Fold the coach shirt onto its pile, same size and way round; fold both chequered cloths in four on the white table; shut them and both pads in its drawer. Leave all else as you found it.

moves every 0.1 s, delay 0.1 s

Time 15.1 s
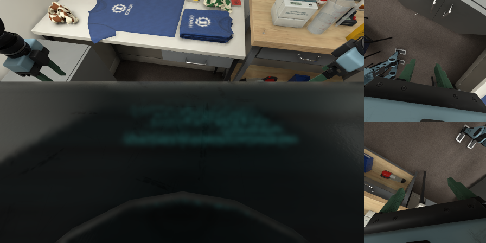C569 R623590326499599515420508440110e637504250 L380598330500600500500500600049e358535255 E500569

R514506482498499502500e512521477
R510510483498499503500e511524480
R505511485499498503500e510526482
R500513487499496503500e509528485
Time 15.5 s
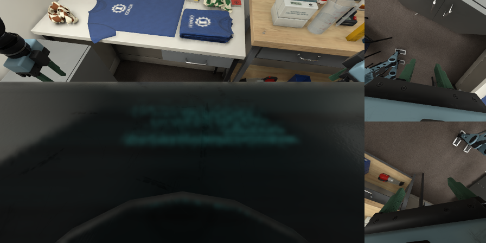C569 R629593318495599512421504439110e642513239 L380598329500600500500500600049e358535255 E500569

R495514491498495504500e507527492
R492515494498493504500e506529496
R488514497498492504500e505529498
R485512499499491503500e503528502
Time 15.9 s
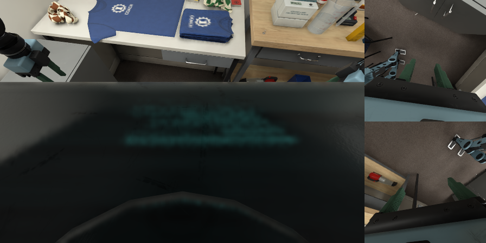C569 R627599314489599510427498432110e646525235 L380598330500600500500500600049e358535255 E500569

R482514500498490503500e503527506
R480510504499489503500e502525509
R478510506499489502500
R477506507500488501500e498523514
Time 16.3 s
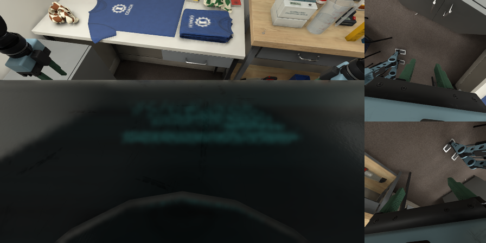C569 R619605315483598505438493422110e647537238 L380599330500600500500500600049e358534256 E500569

R477504508500487501500e498517516
R478503509500487500500
R477501511500486499500
R477499511500487498500e495511522
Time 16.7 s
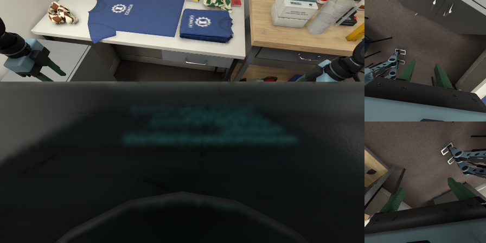C569 R610606318482598502453493412110e646545244 L380598330500600500500500600049e358535256 E500569

R480498510501488498500e495506520
R481495511501488497500e495504520
R482496509500488497500e494504521
R484494510501488496500e494501520
